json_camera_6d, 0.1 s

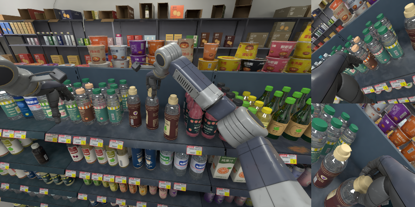R -20 -50 620, -5 80 59, -32 -58 75, 35, tips 16 21 124, 21 70 126, 3 71 125, -12 64 122, -28 66 109. L -324 16 459, -3 76 65, 15 65 -75, 96, tips 15 12 123, 21 -106 124, 4 -106 125, -13 -107 122, -28 -104 102. Camera 458, 0 -88 -48
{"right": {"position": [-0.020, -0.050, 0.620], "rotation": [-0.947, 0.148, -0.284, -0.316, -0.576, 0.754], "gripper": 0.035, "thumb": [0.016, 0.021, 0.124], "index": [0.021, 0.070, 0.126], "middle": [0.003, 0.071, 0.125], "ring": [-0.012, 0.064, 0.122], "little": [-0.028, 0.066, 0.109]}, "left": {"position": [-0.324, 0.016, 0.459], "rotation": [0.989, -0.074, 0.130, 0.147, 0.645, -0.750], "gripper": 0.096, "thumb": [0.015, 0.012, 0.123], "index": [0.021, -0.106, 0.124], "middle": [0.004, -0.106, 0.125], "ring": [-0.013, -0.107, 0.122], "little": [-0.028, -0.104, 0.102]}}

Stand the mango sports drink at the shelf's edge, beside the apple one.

{"right": {"position": [-0.020, -0.056, 0.614], "rotation": [-0.947, 0.148, -0.284, -0.316, -0.576, 0.754], "gripper": 0.020, "thumb": [0.016, 0.038, 0.120], "index": [0.020, 0.060, 0.123], "middle": [0.004, 0.065, 0.123], "ring": [-0.012, 0.065, 0.122], "little": [-0.028, 0.066, 0.109]}, "left": {"position": [-0.324, 0.016, 0.460], "rotation": [0.989, -0.074, 0.130, 0.146, 0.645, -0.750], "gripper": 0.096, "thumb": [0.015, 0.012, 0.123], "index": [0.021, -0.106, 0.124], "middle": [0.004, -0.106, 0.125], "ring": [-0.013, -0.107, 0.122], "little": [-0.028, -0.104, 0.102]}}
